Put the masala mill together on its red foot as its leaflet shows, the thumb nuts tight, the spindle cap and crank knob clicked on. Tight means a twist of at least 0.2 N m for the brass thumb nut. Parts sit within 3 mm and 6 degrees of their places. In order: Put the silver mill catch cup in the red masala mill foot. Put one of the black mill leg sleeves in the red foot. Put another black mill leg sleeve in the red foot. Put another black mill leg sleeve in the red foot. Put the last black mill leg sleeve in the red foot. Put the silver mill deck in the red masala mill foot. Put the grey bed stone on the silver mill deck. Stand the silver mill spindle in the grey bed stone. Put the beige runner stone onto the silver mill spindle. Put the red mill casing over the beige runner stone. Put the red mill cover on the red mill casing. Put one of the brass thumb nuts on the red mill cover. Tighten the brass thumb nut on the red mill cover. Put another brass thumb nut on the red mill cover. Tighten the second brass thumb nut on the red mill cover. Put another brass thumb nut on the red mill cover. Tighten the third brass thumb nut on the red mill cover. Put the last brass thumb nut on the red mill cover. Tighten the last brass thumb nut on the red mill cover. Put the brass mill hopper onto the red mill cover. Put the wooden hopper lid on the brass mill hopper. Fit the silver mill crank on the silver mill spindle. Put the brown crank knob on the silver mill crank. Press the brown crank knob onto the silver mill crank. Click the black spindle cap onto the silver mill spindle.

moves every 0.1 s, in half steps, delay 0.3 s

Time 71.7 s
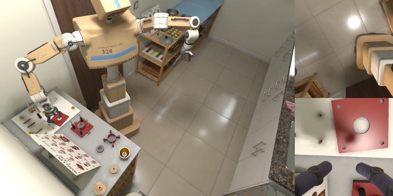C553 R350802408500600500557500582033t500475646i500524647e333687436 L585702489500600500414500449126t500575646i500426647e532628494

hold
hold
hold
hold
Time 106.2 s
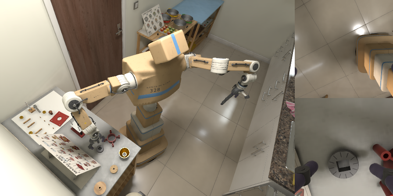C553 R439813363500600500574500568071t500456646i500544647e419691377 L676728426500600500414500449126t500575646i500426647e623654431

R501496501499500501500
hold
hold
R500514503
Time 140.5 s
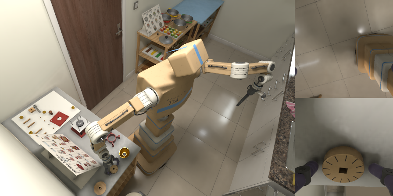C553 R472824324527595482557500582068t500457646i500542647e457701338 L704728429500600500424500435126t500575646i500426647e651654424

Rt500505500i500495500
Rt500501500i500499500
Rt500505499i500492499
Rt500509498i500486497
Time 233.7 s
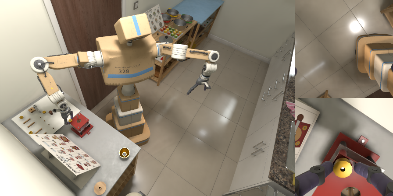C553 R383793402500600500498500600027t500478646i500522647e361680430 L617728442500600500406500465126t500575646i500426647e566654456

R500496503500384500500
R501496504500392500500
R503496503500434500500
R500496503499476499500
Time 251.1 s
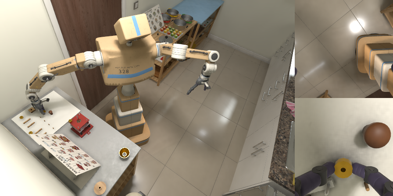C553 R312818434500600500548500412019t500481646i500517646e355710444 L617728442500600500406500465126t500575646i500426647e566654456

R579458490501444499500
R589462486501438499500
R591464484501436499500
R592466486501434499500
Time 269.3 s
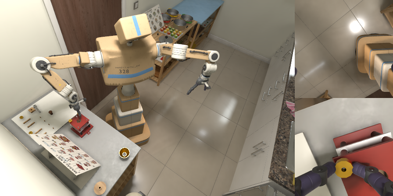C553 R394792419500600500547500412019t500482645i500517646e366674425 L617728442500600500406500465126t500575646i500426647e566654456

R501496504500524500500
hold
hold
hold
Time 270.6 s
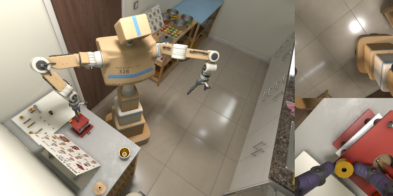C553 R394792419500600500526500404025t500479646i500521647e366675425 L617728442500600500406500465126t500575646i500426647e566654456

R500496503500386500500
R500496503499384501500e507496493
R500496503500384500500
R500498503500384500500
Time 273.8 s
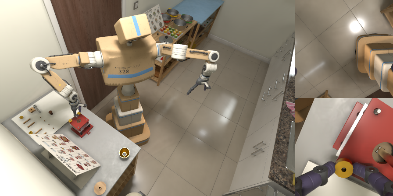C553 R394793419500600500480500402019t500482646i500518646e365675426 L617728442500600500406500465126t500575646i500426647e566654456

R503496503500494500500t500508497i500488496
R503496503500482500500t500503499i500496499
R503496503499442499500t500499500i500501500
R503496503499402499500t500497500i500503500e504496496
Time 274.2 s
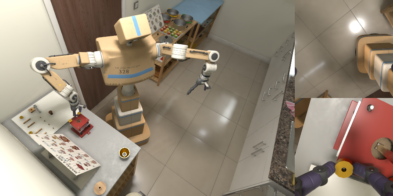C553 R394793419500600500475500403019t500482646i500518646e365675425 L617728442500600500406500465126t500575646i500426647e566654456

R500496503499386501500t500497500
R499498501499384501500
R500498503500384500500e506496494
R500496503500384500500
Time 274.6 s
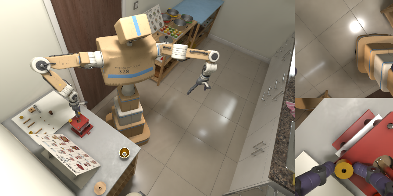C553 R395792419500600500527500404025t500479646i500521647e365675425 L617728442500600500406500465126t500575646i500426647e566654456

R500496503500382500500
R500496503500384500500e507496493
R500496503500382500500
R500496503500386500500
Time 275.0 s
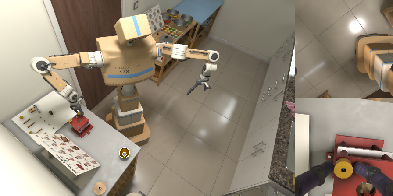C553 R395793419501600500591499459026t500478646i500521647e366674425 L617728442500600500406500465126t500575646i500426647e566654456

R500498503499384501500
R500498503499386501500e509498489
R501496504500386500500
R500496503500390500500
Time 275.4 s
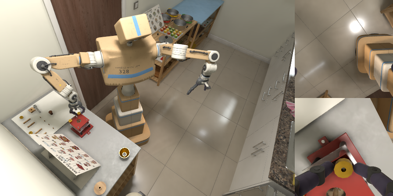C553 R394793419501600500589499545026t500478646i500521647e367673424 L617728442500600500406500465126t500575646i500426647e566654456

R501496501500432500500
R500496503500476500500
hold
hold
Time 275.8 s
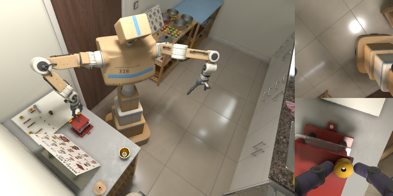C553 R394793419500600501529499596026t500478646i500521647e368673423 L617728442500600500406500465126t500575646i500426647e566654456

R501498504500508500500t500505500i500495500
R503498503500520500500
R501496501500558500500t500502500i500495500e503500497
R500496503500596500500t500503499i500496499
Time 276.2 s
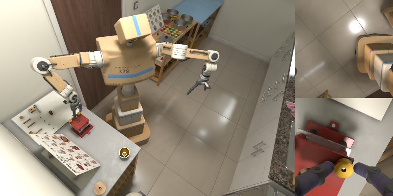C553 R394793419500600501525499597026t500478646i500521647e368673423 L617728442500600500406500465126t500575646i500426647e566654456

R500496503499614501500t500507497i500490496
R500496503499614501500t500511495i500484493e499502501
R500498503500616500500t500512495i500483493
R500496503500614500500
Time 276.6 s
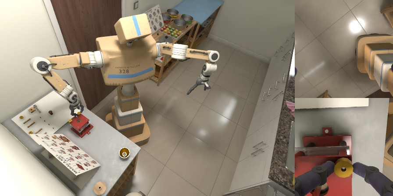C553 R394793419501600501570499571022t500480646i500519647e368673423 L617728442500600500406500465126t500575646i500426647e566654456

R501496504500616500500t500511496e499500501
R501496504500616500500
R501496504500616500500
R501496504500616500500e497500500
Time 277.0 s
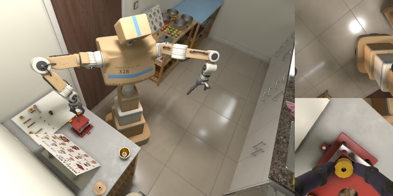C553 R394793418500600500600500491020t500481646i500518646e366674424 L617728442500600500406500465126t500575646i500426647e566654456

R501496504500616500500
R501496504500618500500
R501494504500616500500e497500503
R501496504500610500500
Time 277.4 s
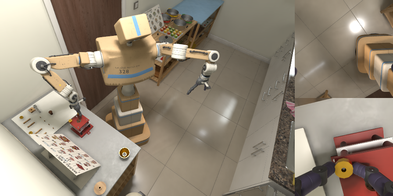C553 R394793419500600500556500417020t500482646i500518646e366675425 L617728442500600500406500465126t500575646i500426647e566654456

R501496504500568500500
hold
hold
hold
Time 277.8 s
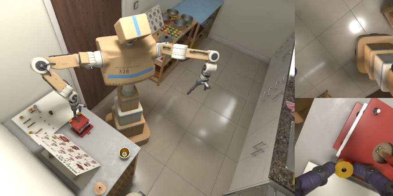C553 R394793419500600500479500402020t500482646i500518646e365675425 L617728442500600500406500465126t500575646i500426647e566654456

R501496501500494500500t500509497i500486495
R501494501500482500500t500503499i500495498
R503494503499444501500t500499500i500501500
R501496504499404501500t500497500i500503500e506494494
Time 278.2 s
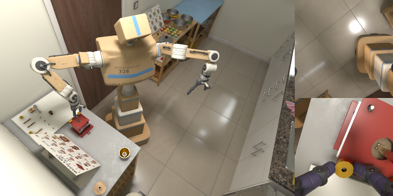C553 R394793419500600500476500403020t500482646i500518646e365676426 L617728442500600500406500465126t500575646i500426647e566654456

R500496503500386500500
R500496503501386499500
R500496503500384500500e506496494
R499498501500386500500
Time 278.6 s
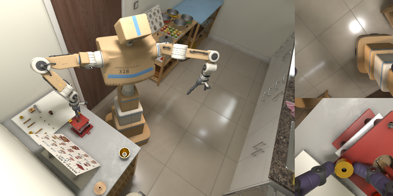C553 R394793419500600499527500404025t500479646i500520647e365675425 L617728442500600500406500465126t500575646i500426647e566654456

R500496503500386500500
R500496503500382500500e507496493
R500496503500382500500
R500496503500384500500
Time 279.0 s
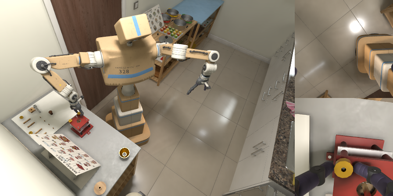C553 R394793419500600500591500459026t500478646i500521647e366674425 L617728442500600500406500465126t500575646i500426647e566654456

R501496501499386499500e507496493
R500498503500384500500
R500498503499384501500
R501496504500392500500e507496493
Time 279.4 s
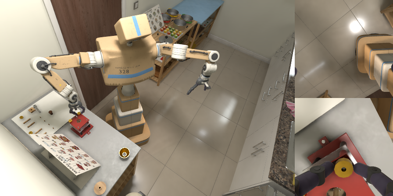C553 R394792419501600501589499545026t500478646i500521647e367673424 L617728442500600500406500465126t500575646i500426647e566654456

R501496504500434500500
R500496503500476500500
hold
hold
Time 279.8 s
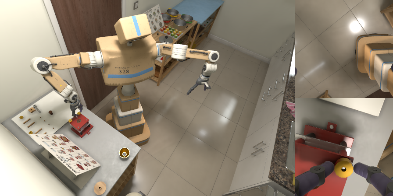C553 R394792419500600501530499595026t500478646i500521647e368673423 L617728442500600500406500465126t500575646i500426647e566654456

R503496503500506500500t500505500i500495500
R503496503500518500500
R500498503499556501500t500502500i500495500
R500498503499596501500t500503499i500496498e494504503
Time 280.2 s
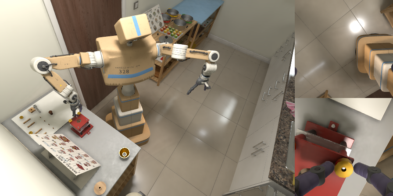C553 R394792419500600501526499597026t500479646i500521647e369672422 L617728442500600500406500465126t500575646i500426647e566654456

R500498503499614499500t500507497i500489496
R500498503500616500500t500511496i500484494e497504503
R500498503500616500500t500511496i500484494
R501496504500616500500t500511496i500484494e499502501
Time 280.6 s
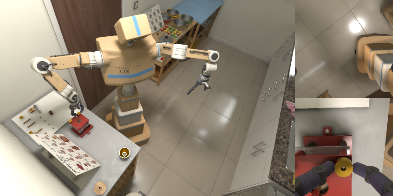C553 R395792419500600500570500571022t500480646i500519647e368673423 L617728442500600500406500465126t500575646i500426647e566654456

R501496504500618500500
R501498504500616500500
R501496504500616500500e500504500
R501496504500618500500
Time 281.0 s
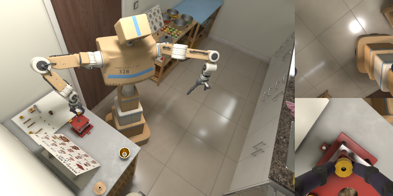C553 R394792419500600500600500491020t500481646i500518646e367674424 L617728442500600500406500465126t500575646i500426647e566654456

R501498504500616500500
R501496504500616500500e496502501
R501496504500616500500
R501498504500610500500e501506499
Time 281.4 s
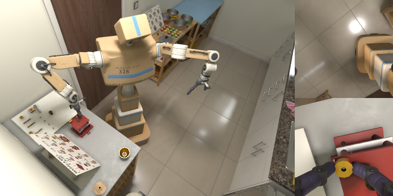C553 R394793419500600500556500417020t500481646i500518646e366674425 L617728442500600500406500465126t500575646i500426647e566654456

R501496504500570500500
hold
hold
hold
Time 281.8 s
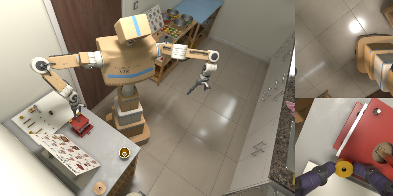C553 R394793419500600500479500402020t500482646i500518646e365675425 L617728442500600500406500465126t500575646i500426647e566654456

hold
R503496503499494501500t500505498i500492497
R503496503499482501500t500499500i500499500
R501496501500444500500t500498500i500502500
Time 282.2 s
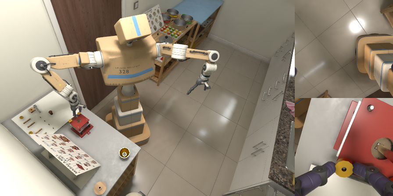C553 R394793419500600500475500403020t500482646i500518646e365675425 L617728442500600500406500465126t500575646i500426647e566654456

R500498503501404499500t500498500i500502500
R500498503500386500500e503494494
R500496503500384500500
R500496503500382500500
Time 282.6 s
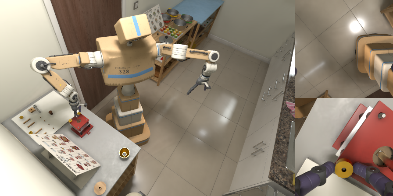C553 R395793419500600500505500400023t500480646i500520647e365675425 L617728442500600500406500465126t500575646i500426647e566654456

R500498503500384500500e504496496
R500496503500384500500i500501500
R500496503500384500500t500499500
R500496503500384500500e507496493
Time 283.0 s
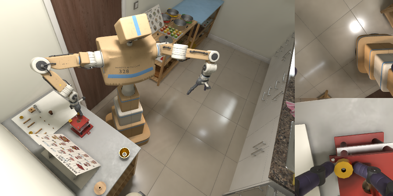C553 R395793419500600500580500440025t500479646i500521647e366675425 L617728442500600500406500465126t500575646i500426647e566654456

R500498503500384500500
R501496501500384500500
R500496503500386500500e509498492
R500496503500382500500
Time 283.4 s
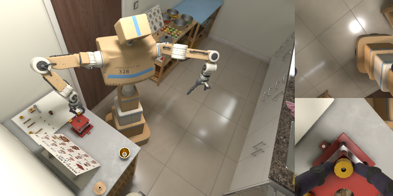C553 R394793419500600501597500524027t500478646i500521647e367674424 L617728442500600500406500465126t500575646i500426647e566654456

R500496503499390499500
R500498503499434499500e506498494
R501498504500476500500
hold
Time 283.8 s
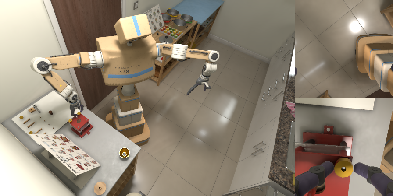C553 R394793419500600501544499590027t500478646i500522647e368673423 L617728442500600500406500465126t500575646i500426647e566654456

hold
R500496503499506501500t500504500i500495500
R500496503499518501500
R500496503500556500500t500504500i500495500
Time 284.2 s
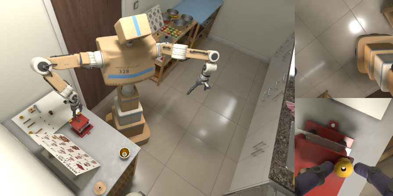C553 R395793419500600501525499597027t500478646i500522647e369673422 L617728442500600500406500465126t500575646i500426647e566654456

R500496503500596500500t500502500i500497499
R500498503500612500500t500506498i500490496
R500498503500616500500t500510496i500484494e497504503
R500496503500618500500t500511496i500484494
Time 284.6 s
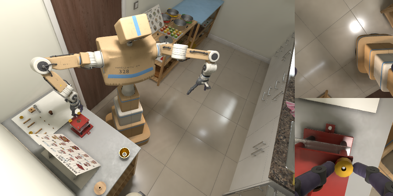C553 R394792419500600501553499585023t500480646i500519647e368673423 L617728442500600500406500465126t500575646i500426647e566654456

R501496504500616500500t500511496i500483494e499502501
R501496504500618500500
R500496503500616500500
R500496503500616500500e499502501
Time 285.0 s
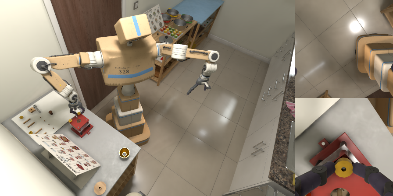C553 R394793419501600500599499513020t500481646i500518646e367674424 L617728442500600500406500465126t500575646i500426647e566654456

R501496504499616501500
R501496504499616501500
R501496504500618500500e497500500
R501496504500618500500
